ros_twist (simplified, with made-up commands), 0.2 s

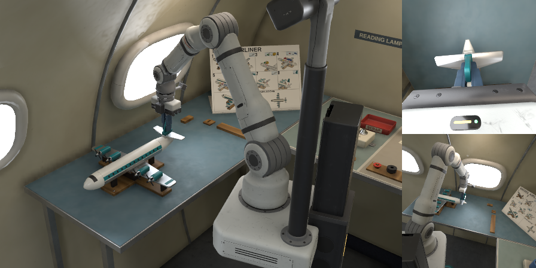R 519 -253 133, 0 0 -100, -95 30 0, 7. Base. Camera -248 1312 1080, 32 -81 -49, -93 -37 0

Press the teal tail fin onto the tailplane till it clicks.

twist: {linear: {x: 0.000, y: 0.000, z: 0.002}, angular: {x: 0.01, y: 0.01, z: 0.00}}
gripper: {position: 0.020}
cmd_vel: {linear: {x: 0.000, y: 0.000}, angular: {z: 0.00}}
